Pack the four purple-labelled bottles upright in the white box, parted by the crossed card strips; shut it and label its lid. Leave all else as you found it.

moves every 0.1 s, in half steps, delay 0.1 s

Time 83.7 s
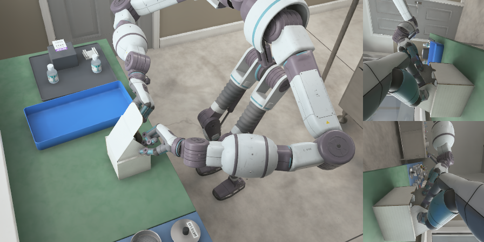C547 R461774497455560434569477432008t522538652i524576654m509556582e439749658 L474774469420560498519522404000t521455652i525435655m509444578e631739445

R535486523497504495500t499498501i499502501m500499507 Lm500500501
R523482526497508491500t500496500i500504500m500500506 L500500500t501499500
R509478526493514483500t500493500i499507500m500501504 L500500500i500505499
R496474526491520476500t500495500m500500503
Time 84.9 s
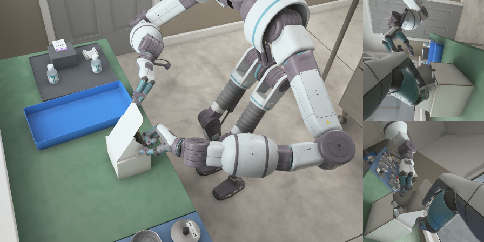C547 R464757510460569440520442421020t521529653i523586655m509554593e460774668 L474774469420560498519522404000t522455653i525436655m509445580e632739445

R497460495489524474500
R499460491489524474500
R499460489489524476500
R501460490491524476500
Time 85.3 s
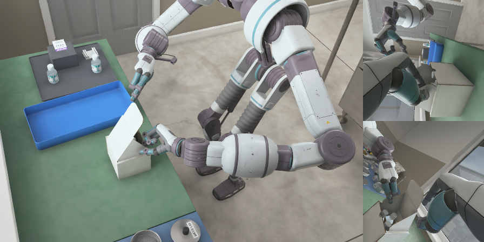C547 R464748509464572441494435425020t521529653i522586655m509554593e470785659 L474774469420560498519522404000t522455653i525436655m509445580e632739445

R502462486491524474500
R503464482489526474500
R507470479489526474500
R510474476491524474500e547524414
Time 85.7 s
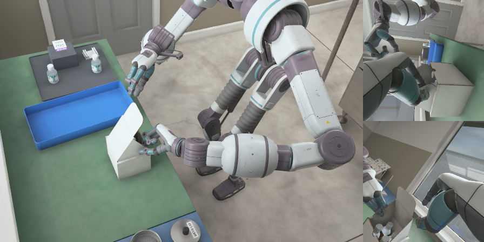C547 R464741506468574441467433433020t521529653i522586655m509554593e479793643 L474774469420560498519522404000t522455653i525436655m509445580e632739445

R511478470491524474500e521504425
R514482467491524476500e495490436
R515486465491524476500e483482440
R515488465491524474500e477478440
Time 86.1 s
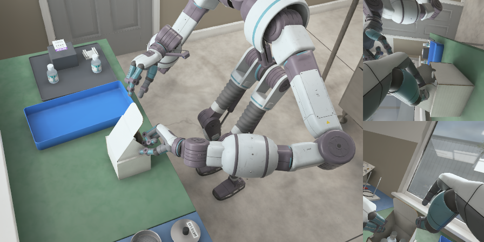C547 R467737500472576441443438446020t521529653i522586655m509554593e485795627 L474774469420560498519522404000t522455653i525436655m509445580e632739445

R518488464489522474500e475472440
R517490465491520476500e477472445
R510492480494514486500e486480464
hold
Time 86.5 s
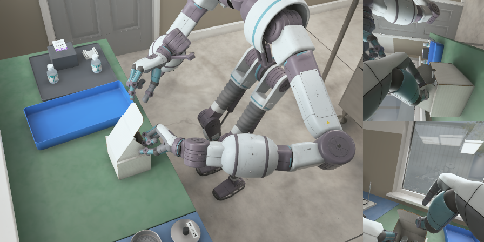C547 R470734493476576439425446462020t521529653i522586655m509554593e480790614 L474774469420560498519522404000t522455653i525436655m509445580e632739445

R500502500
hold
hold
hold
R502506492504502501500 Lt502492498i501508498
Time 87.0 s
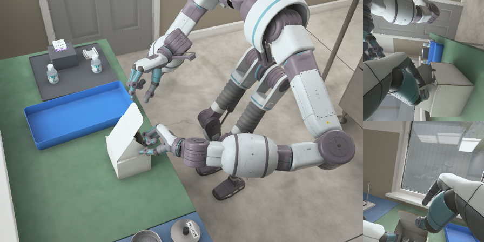C547 R470734493476576439424447463020t521529653i522586655m509554593e479789613 L474774469420560498519522404000t522455653i525436655m509445580e632739445

R507512483505504504500 Lt503490497i502511497
R508514480506504506500 Lt502489497m500499499
R508514480506504506500 Li502512496
R503516478505504506500 Li501510496
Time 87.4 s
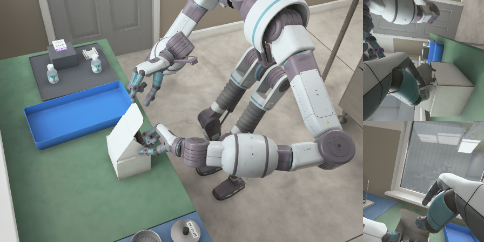C547 R471736490473577443425446462020t521529653i522586655m509554593e480789610 L474774469420560498519522404000t522456653i526437655m509445580e632739445

R501520477503504505500 Li501509497
R499522477503504503500
R499520477505504504500e499496489 Lt502490497i501506498
R499520477505504504500e497494489 Lt500497499i500502499
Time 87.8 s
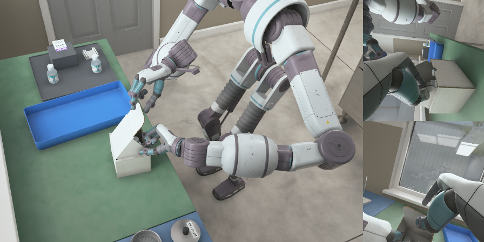C547 R471740485469578446425445463020t521529653i522586655m509554593e482789607 L474774469420560498519522404000t522456653i525438654m509444579e632739445

R500518481503502503500t500502500i500498500 Lt500501500i500499500
R500512487501502503500t500505500i501495500
R501504496i501494500 Lt501500500i500498501
R503502499499500502500t500504500i501494500 Lt501500500
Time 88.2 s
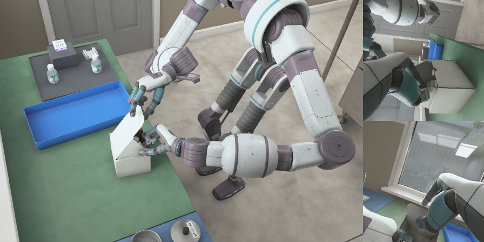C547 R471744481465579449426444463017t522531653i523584655m509554593e482788605 L474774469420560498519522404000t521459653i526438654m509444579e632739445

R502502501t500503500i500495500 Lt500502500i499495502
Rt499503500i500495500 Lt500506500i498490501m500501504
R499502502t499503500i500495500 L504500501t500510499i497484500m500500507
R502502501499500502500t500504500i500499500 L520496510t500510500i498485500m500500507
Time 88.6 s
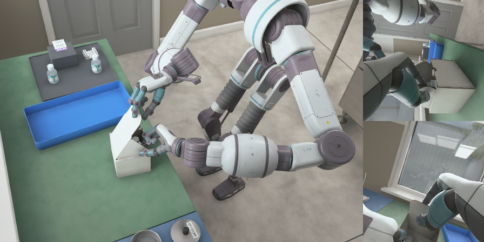C547 R471744481465578449426443464009t522536653i523577655m509554593e482788605 L474774469420560498519522404001t521461654i525433655m509444580e632739445

Rt500504500 L536494518t500506500m500500504
R504500501t500504500 L545492522t500501500m500500503
R503502503497500501500t500504500 L544492520503498499500m500500503
Rt500504500 L534492506511492493500t500503500i499496500e535454496
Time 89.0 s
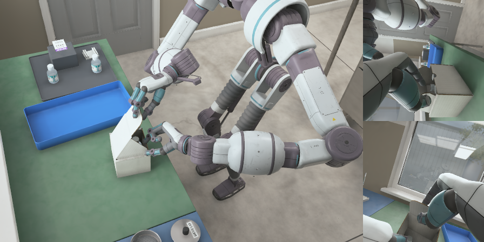C547 R471744481464578448427442464004t521541653i523577655m509554593e482788606 L481773472420560498519522404017t521470653i523419655m509445588e638734445

Rt500504500 L523494493521486488500t500507500i499493499m500500503e521458494
R501502498t500504500 L516494482530482484500t500510500i499490499e516464495
R503502499499500502500t500504500 L512496474536478480500t500511500i499489500
Rt500503500 L509496471536476478500t500510500i499490500m500501501
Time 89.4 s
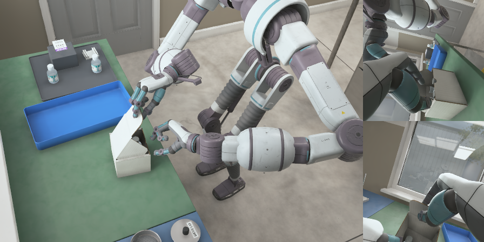C547 R472745482464577447427441464000t521546653i523577655m509554593e482789606 L487772471426567499531533411027t521476653i522412654m509445591e644724444

Rt500503500 L509496471536474478500t500506500m500501501
Rt500503500 L507496471536474480500t500502500m500501501
Rt500499500i501497499 L504496472536476480500t500499500
Rt500502499i501494499m500500498 L501498475536476478500t500498500
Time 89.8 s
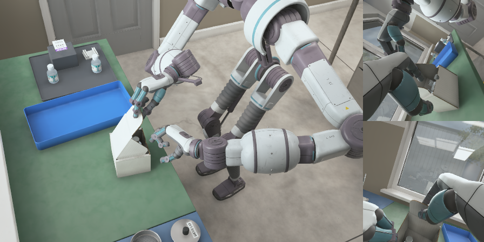C547 R472745482463576447428441465000t522549653i523577655m509554593e482789607 L489771465438578506553548430040t521485653i521402654m509446592e645718443

Rt500506498i501490498m500500496 L499496477536474478500
Rt501509497i502489497 L496498480536474480500
Rt501508497m500500496 L491498482534474479500
Rt501509497i502491497m500500496 L486500483534474479500
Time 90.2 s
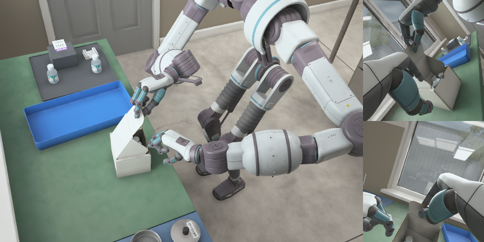C547 R472745482463576447428441465000t522552652i524571654m509554590e482789607 L490771460449584518573553457038t521483653i521402654m509446593e644714442

Ri501491497m500500496 L484500485536474480500
Rm500500496 L480502490536476478500
Rt500508497m500500496 L477500493536476478500
Rm500500496 L473500494536474480500
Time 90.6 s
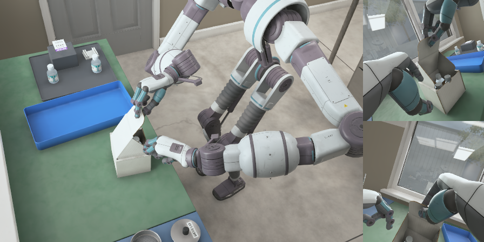C547 R472745482463576447428441465000t522552652i524571654m509554585e482789607 L487772458459585533587547486038t521483653i521402654m509446593e641714440

L471502497536474480500
Rm500501497 L469502499536474478500
L470504497536474478500e470498489
L470504497536474478500e474498490
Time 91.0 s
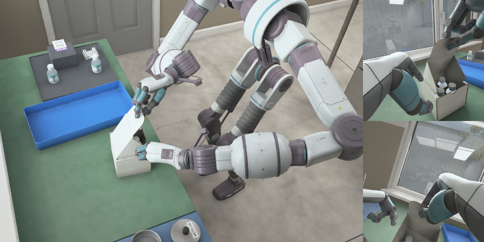C547 R472745482463576447428441465000t522552652i524571654m509555580e482789607 L481772458465580548594532514038t521483653i521402654m509446593e635716439

L470502497536474480500
L471504497534474479500
L474504496532476478500
L482502499521484488500
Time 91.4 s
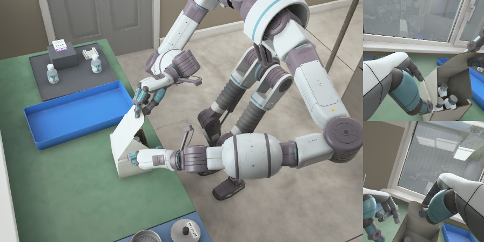C547 R472745482463576447428441465000t522552652i524571654m509555579e482789607 L474772458467571562592509538038t521483653i521402654m509446593e629716437

L494500500508494496500
hold
hold
L500510506500506500500
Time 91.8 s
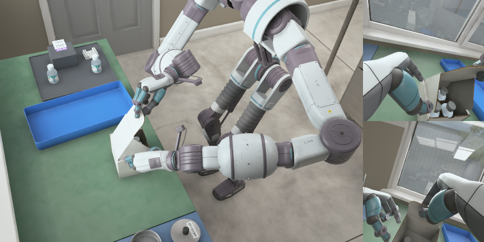C547 R472745482463576447428441465000t522552652i524571654m509555579e482789607 L472772458467567567589500545038t521483653i521402654m509446593e626717436

L498520512500510500500
L495524515500512500500
L496522513500512500500
L497518510
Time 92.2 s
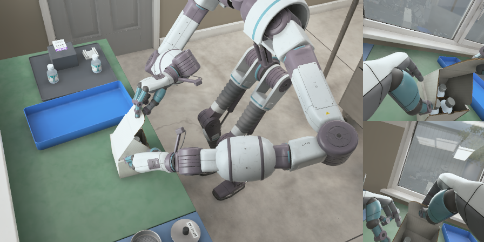C547 R472745482463576447428441465000t522552652i524571654m509555579e482789607 L472776460471567569592500539038t521483653i521402654m509446593e625720437

R502504501 L499514504
R515514505497504510500 L499510502
R531524509492508519500 L499508502
R538530512492510520500e521522527 L499508502t500499500
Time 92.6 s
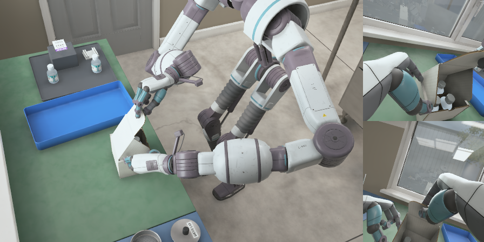C547 R473746482460575447429438466000t522552652i524571654m509555579e483790608 L471779462473567570593500536038t522483653i521402654m509446593e623723437

R538532512492510520500e519518527 L499510502t499499500
R537534509491508522500e519518527
R535538509491506522500e518520529 Lt497497500
R531542509492504520500e513516531
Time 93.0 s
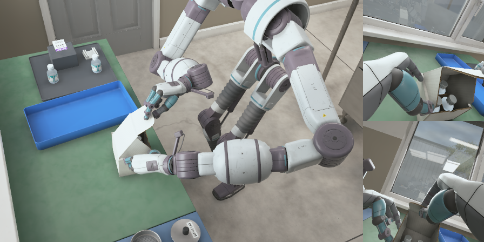C547 R481751485446564445438426475000t521552652i524572654m509555579e488794613 L472779462474567570593499536041t524485653i521402654m509446593e623723437

R527542508492502519500e508512536 L497508503497500501500t496496500i500501500
R525546508494500519500e506510535 Lt498491500i501505500m500500499
R525548508494498519500t503508498m500501499e504508535 Lt498486499i501509499m500501496
R520552508495500517500e501508532 Lt498483499i501510499
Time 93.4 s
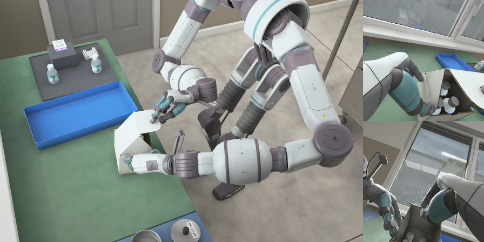C547 R486758486435550443450415481000t521552652i524576655m509555579e490797620 L472779462474567570594499535043t524489654i522404654m509446593e623723437

R519552508495500517500e502506528 Lm500500496
R517556505494500519500t501509497e501504525 Lt496496500i499491501m500499504
R515554505495500517500e500502521 Lt495498499m500500503
R508530502495500509500t500502499i501495499m500499501e501502511 Lt493504500m500499504
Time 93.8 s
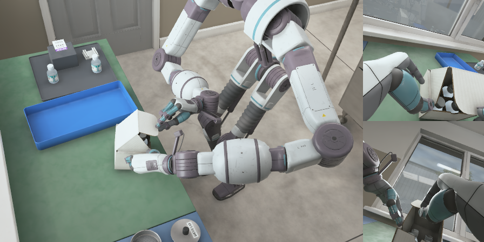C547 R491768488429537440464408486000t523555652i524571654m509556578e490798626 L472780462474567570593499535028t526477653i522411654m509446589e623723437

R502510501t499500500i500498500m500499503 Lt493505500
R500500500500500500500t499497501i500501501m500498515 Li500499500
Rt499498502i500497501 Lt493504499
Rt499499501 Lt493504499
